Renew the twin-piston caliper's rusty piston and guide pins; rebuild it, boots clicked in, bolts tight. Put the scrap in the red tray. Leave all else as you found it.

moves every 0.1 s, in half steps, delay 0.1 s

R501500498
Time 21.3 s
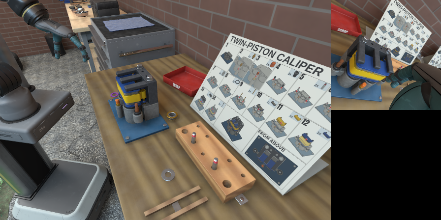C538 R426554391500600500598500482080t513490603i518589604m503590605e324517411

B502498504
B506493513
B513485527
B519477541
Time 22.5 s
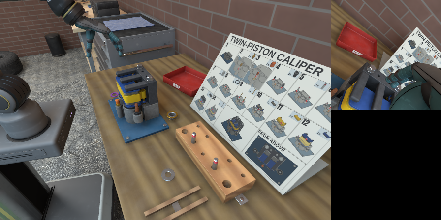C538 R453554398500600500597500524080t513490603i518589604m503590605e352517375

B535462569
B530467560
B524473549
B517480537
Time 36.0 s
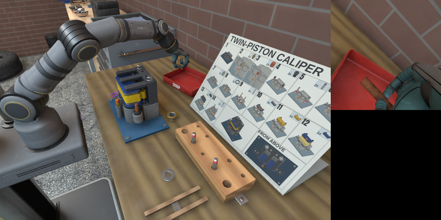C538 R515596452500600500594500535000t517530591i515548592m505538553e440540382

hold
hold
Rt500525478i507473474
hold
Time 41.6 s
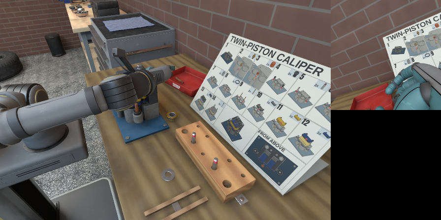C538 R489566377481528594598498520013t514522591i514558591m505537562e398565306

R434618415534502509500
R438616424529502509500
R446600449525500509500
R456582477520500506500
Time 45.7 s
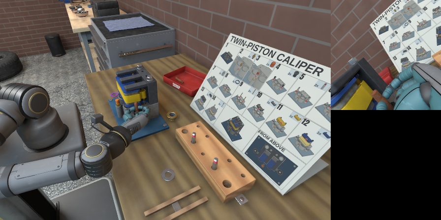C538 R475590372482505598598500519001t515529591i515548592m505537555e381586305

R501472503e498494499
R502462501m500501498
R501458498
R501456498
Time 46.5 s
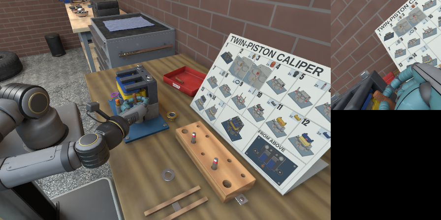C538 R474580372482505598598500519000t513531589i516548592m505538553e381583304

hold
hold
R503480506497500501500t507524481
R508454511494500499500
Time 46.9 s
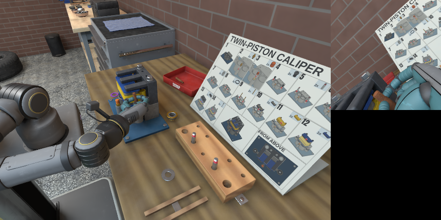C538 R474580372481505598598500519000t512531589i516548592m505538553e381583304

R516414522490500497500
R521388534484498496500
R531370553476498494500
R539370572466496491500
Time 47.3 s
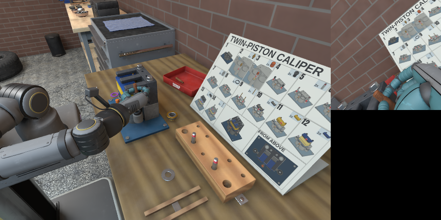C538 R476569375481511598598500519000t513531590i516548592m505538553e385572305

R547392588461496488500
R550424594459496488500
R554460603456496486500
R557492607454496485500
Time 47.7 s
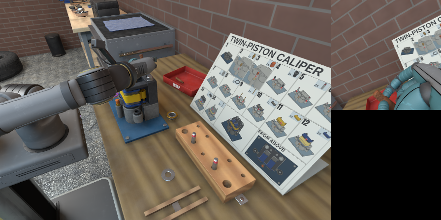C538 R483554387480531593598499521000t514531590i516548592m505538552e396553310

R560520613449496485500
R562544614449496485500
R561558616448496484500e581426590
R561568616447496485500
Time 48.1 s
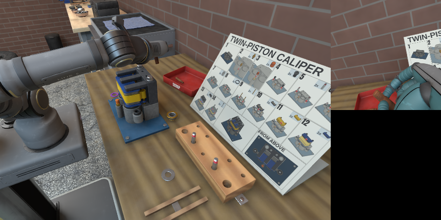C538 R492557403481555581597497525000t514531590i516548592m505538552e409540322

R561570616447496485500
R562572614447496485500
R562572614446496483500
R562572614446496483500
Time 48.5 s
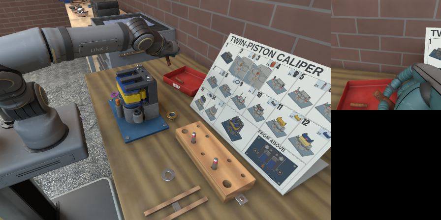C538 R501568420483576562596498528000t514531590i516548592m505538552e421531340

R561570616446496483500
R561570616446496483500
R561572616446496483500
R561574616446498483500
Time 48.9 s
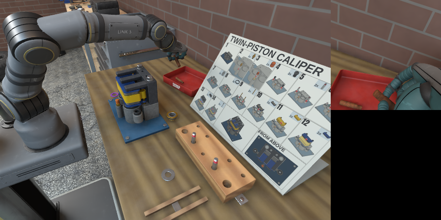C538 R511579436488591539595499532000t514531590i516548592m505538552e432531362

R562576614446496483500
R558574609448496482500
R548566593456498486500
R535554571464498488500t506524482i508474474
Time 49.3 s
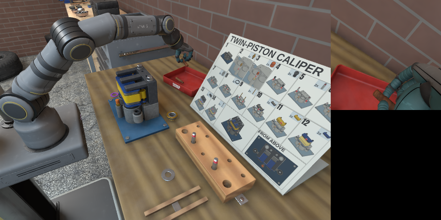C538 R520590453496599513594500535000t514531590i516548592m505538552e441543385

R522536543
R512522520487500495500
hold
hold
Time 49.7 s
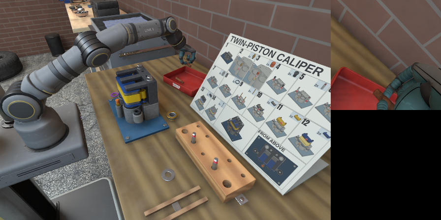C538 R524595460500600501594500535000t516530590i515547591m505538552e442551395

hold
hold
hold
hold
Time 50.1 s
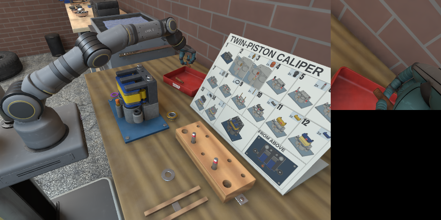C538 R524596460500600500594500535000t517530590i515547591m505538552e442551395

R499500497
R497498496
hold
hold
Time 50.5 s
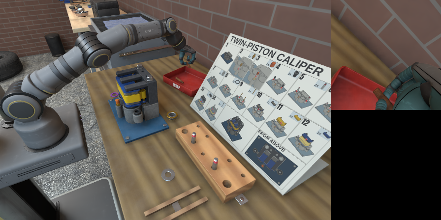C538 R524596460500600500594500535000t517530590i516547591m505538552e442551395

hold
hold
R498518499
R496536500
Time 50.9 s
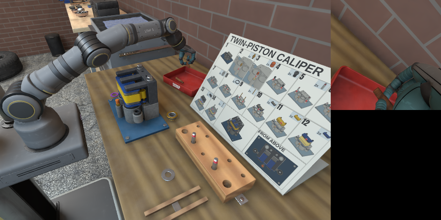C538 R524596460500600500594500535000t517530590i516547591m505538552e442551394

R496560500e508506489
R496570500
R496572498
R498566499
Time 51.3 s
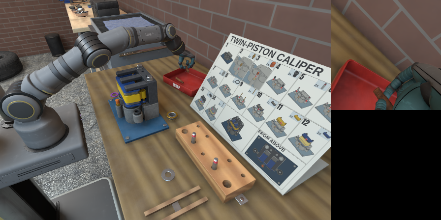C538 R523604460500600500594500535000t518530590i516547591m505538552e443552393

R498552499t501525482i507474475
R501538498
hold
R501510498
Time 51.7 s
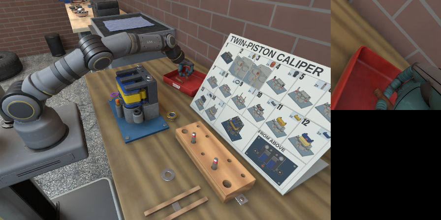C538 R523612460500600500594500535000t517530590i516547591m505538552e444553393

hold
hold
hold
Rt502520488i506478482
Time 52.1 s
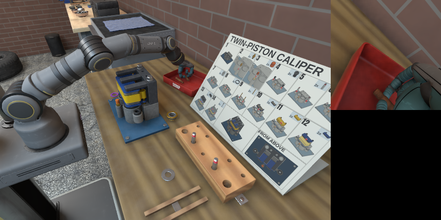C538 R523613460500600500594500535000t516530590i516547591m505538552e444553393

Rt501507497i502491495
Rt500499500i500501500
hold
Rt501499499i499502500
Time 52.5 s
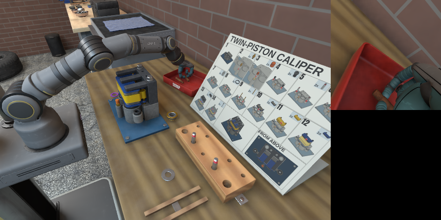C538 R523613460500600500594500535002t515528591i516548592m505538552e444553393

Rt500498499i499502499
Rt500495499i499506499m500500502
Rt499493500i499508499m500499505
Rt499495501i499506500
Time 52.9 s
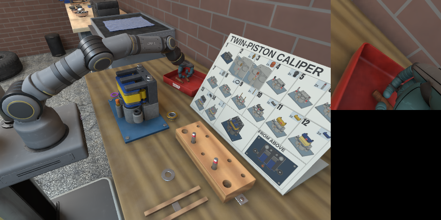C538 R523613460500600500594500535007t516525590i515552591m505538553e444553393

Rt499498501m500500505
R498496499m500500505
R498480499
R498458499m500499503
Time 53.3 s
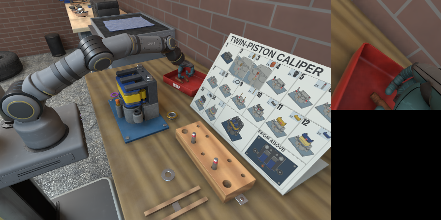C538 R523613460500600500594500535012t515522590i514557591m505537560e444553393

R497428494
R491406486m500500501
R472396467500498500500
R449396446500496500500
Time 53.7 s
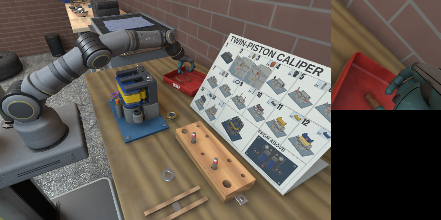C538 R522603459500600500594500535012t515522591i514557591m505536562e442548391

R431402425e445392412
R418408412500496500500
R412414406499496502500
R408416404499494502500
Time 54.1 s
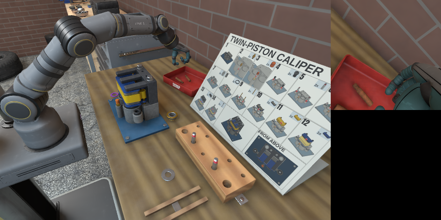C538 R512588449501600501593499537012t515522591i514557591m505537562e433531378

R408418404
R409418402499494502500
R409418402
R409422402499496502500
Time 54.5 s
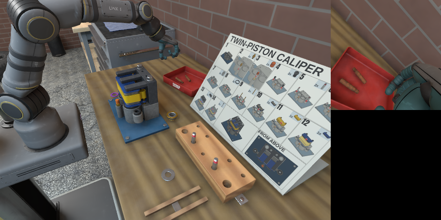C538 R499575434501600501592499539012t515522591i514557591m505537562e414519369

R412432409496496503500
R417442413496496503500
R418454416497494501500
R417460413
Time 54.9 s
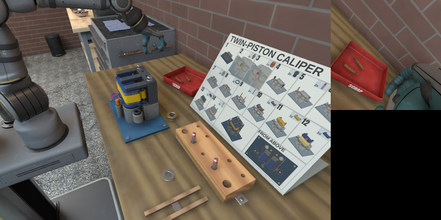C538 R485565420500600499591501541012t515522591i514557591m505537562e388515380

R424466421503494499500
R439474436
R462484460
hold
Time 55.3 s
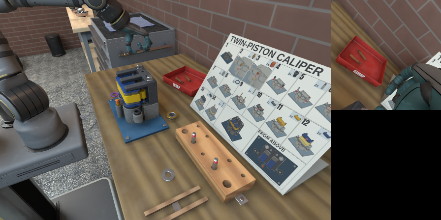C538 R474560409500600500590500543012t515522591i514557591m505537562e374518384

R494498490
hold
hold
hold
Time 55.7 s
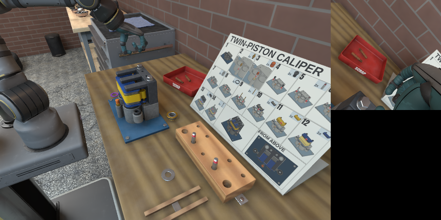C538 R473560407500600500590500543012t515522591i514557591m505537562e373518385

hold
hold
hold
R504500500
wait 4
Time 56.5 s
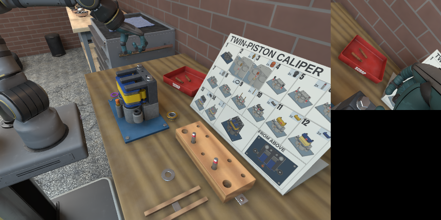C538 R473560407500600500590500543012t515522591i514557591m505537562e373518384

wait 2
R500502500e498490504
Re498480504
Re499470502
R503502499e500462500
Re501456498
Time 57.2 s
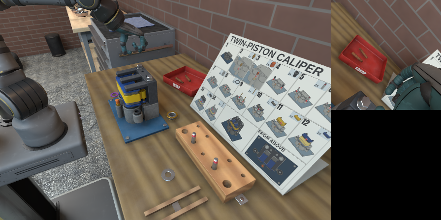C538 R473560407500600500590500543012t515522591i514557591m505537562e373515385

Re502448496
Re502444496
Re505440496
Re507438495
